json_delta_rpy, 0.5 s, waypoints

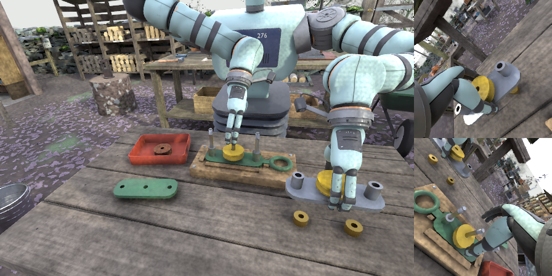R 467 1 115, 3 -11 -99, 100 0 3, 72, tips 13 -3 104, 18 81 105, 4 81 106. L 606 199 89, 0 0 -100, -100 0 0, 54, tips 13 -6 105, 17 -72 106, 3 -73 106. Base. Camera 932 79 377, -82 -27 -50, -28 96 -7

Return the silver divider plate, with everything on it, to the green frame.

{"right": {"position": {"x": 34.4, "y": -46.4, "z": 34.9}, "rotation": {"roll": 1.9, "pitch": 0.5, "yaw": 2.7}, "thumb": {"thumb_x": 0.1, "thumb_y": 0.0, "thumb_z": 0.0}, "index": {"index_x": -0.1, "index_y": 0.2, "index_z": 0.0}, "middle": {"middle_x": 0.0, "middle_y": 0.2, "middle_z": 0.0}}, "left": {"position": {"x": -29.9, "y": -44.0, "z": 62.9}, "rotation": {"roll": 0.1, "pitch": 0.1, "yaw": 0.0}, "grip": 0.48, "thumb": {"thumb_x": 0.9, "thumb_y": -22.3, "thumb_z": -2.9}, "index": {"index_x": -0.4, "index_y": 14.8, "index_z": -1.1}, "middle": {"middle_x": 0.2, "middle_y": 8.3, "middle_z": -1.2}}, "base": {"forward": 0.1, "left": 0.1, "turn_left": 0.0}}
